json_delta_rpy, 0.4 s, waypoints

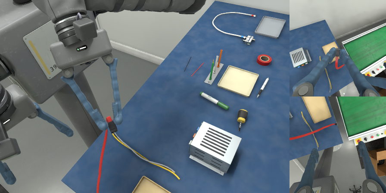R 342 -254 356, 0 0 -100, -10 -99 0, 124. L 455 -131 421, 56 -32 -76, -50 -87 0, 12. Camera 678 -251 761, -45 46 -76, 79 61 -10

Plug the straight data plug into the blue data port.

{"right": {"position": {"x": 0.1, "y": 0.0, "z": 0.0}}, "left": {"position": {"x": 0.2, "y": 0.3, "z": 0.2}, "rotation": {"roll": 0.1, "pitch": 0.0, "yaw": 0.0}, "grip": 0.00}}
